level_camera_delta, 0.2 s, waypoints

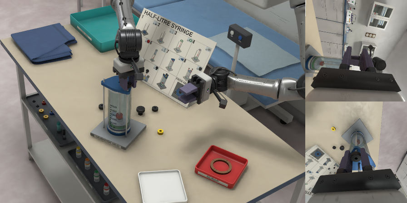R -28 926 1352, 0 100 0, -85 0 -53, 24. L 169 931 1308, -77 0 -64, 0 -100 0, 26. Base. Camera 1191, 4 59 80, 100 -6 0

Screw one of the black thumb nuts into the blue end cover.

R500509500500500500488 L500500500 B500500500
